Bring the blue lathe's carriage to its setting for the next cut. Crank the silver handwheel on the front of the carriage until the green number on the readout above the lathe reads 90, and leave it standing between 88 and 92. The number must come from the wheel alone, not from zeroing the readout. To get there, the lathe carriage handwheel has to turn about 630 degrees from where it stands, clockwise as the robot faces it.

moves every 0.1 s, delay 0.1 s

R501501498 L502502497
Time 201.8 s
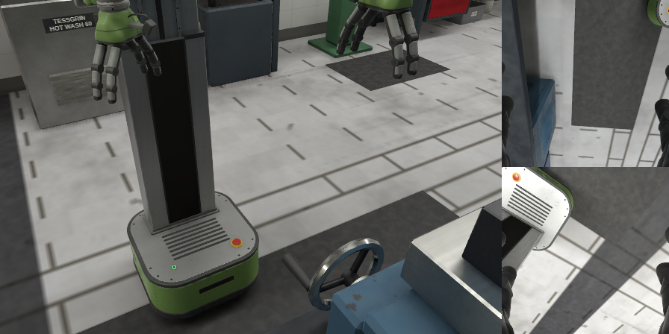C536 R435591455502600499457500410126t518426647i518574647m482574647r482426647e404558516 L558573442499600496448503585126t518574647i518426647m482426647r482574647e523531505

R502502497500498501500t500506500i500494500m500494500r500506500 L502502497501500499500
R505501494499496502500t500512500i500489500m500489500r500511500 L503501498502501498500
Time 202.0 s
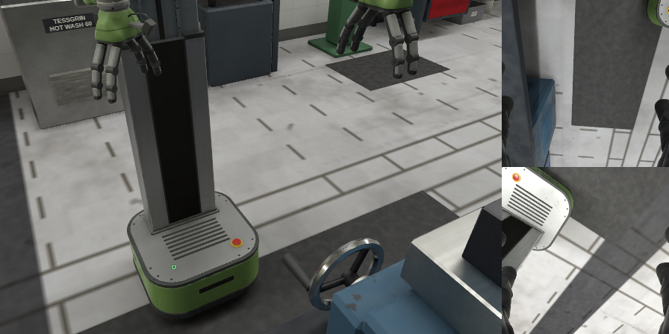C536 R435591455502600499457500410126t518426647i518574647m482574647r482426647e404558516 L558573442499600496448503585126t518574647i518426647m482426647r482574647e523531506

R509501489498491503500t500511500i500489500m500489500r500511500 L505500500504503496500e493500506
R514500484497484504500t500509499i500489499m500489499r500511499 L508500501506504493500
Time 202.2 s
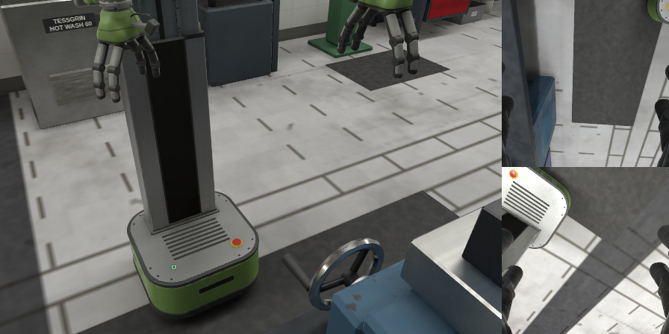C536 R437591454499600498464498407111t518437647i518564647m482564647r482436647e405558514 L559572443502600499450502586126t518574647i518426647m482426647r482574647e523531505

R518499480495479506500t500506500i500489500m500489500r500511500 L510499502509504491500
R521498477494476508500t500505500i500489500m500489500r500511500 L512498504511505489500e490493503
